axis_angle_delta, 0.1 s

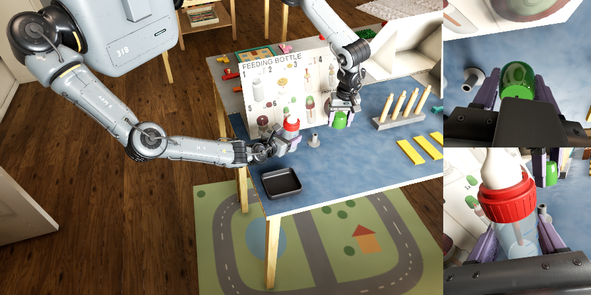R 427 289 827, 8 96 -26, 100 -8 -1, 59. L 533 454 828, 0 0 -100, 82 57 0, 55. Base. Camera 815 -419 1592, -52 47 -72, 74 67 -9

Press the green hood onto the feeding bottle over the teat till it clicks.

right position: 0.0 0.0 0.0; rotation: 0.98 0.20 0.03 0.1; gripper: 5.0
left position: -1.7 -2.9 3.7; rotation: -0.39 0.92 -0.05 0.3; gripper: 4.6
base: 0.0 0.0 0.0
